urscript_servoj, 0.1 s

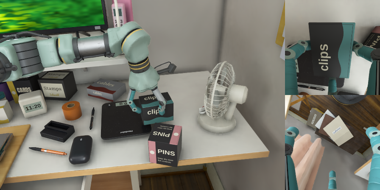R joints 103 10 -85 94 -117 119 135, 452 24 267, 0 0 -100, 0 100 0, 142, tips 0 -82 147, 71 41 147, -71 41 147. L joints 36 77 -33 84 -138 98 -86, 443 626 91, 18 11 -98, 55 -83 0, 74, tips 0 46 147, 41 -23 146, -36 -21 146. Torso joints 313. Camera 368 3 503, 7 86 -51, 99 -12 -7
servoj([1.7993, 0.1749, -1.4816, 1.6392, -2.0386, 2.0696, 2.3591]) # right
rq_move(0) # right
set_thumb([0.000, -0.082, 0.147]) # right
set_index([0.071, 0.041, 0.147]) # right
set_middle([-0.071, 0.041, 0.147]) # right
servoj([0.6219, 1.3476, -0.5688, 1.4597, -2.4030, 1.7154, -1.4953]) # left
rq_move(122) # left
set_thumb([0.000, 0.046, 0.147]) # left
set_index([0.041, -0.023, 0.146]) # left
set_middle([-0.036, -0.021, 0.146]) # left
set_torso([0.313])

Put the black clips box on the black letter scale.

servoj([1.7984, 0.1759, -1.4827, 1.6381, -2.0390, 2.0688, 2.3575]) # right
servoj([0.3071, 1.6358, -0.5650, 1.7031, -2.1012, 1.3695, -1.0777]) # left
rq_move(149) # left
set_thumb([0.000, 0.028, 0.143]) # left
set_index([0.021, -0.006, 0.140]) # left
set_middle([-0.020, -0.012, 0.142]) # left
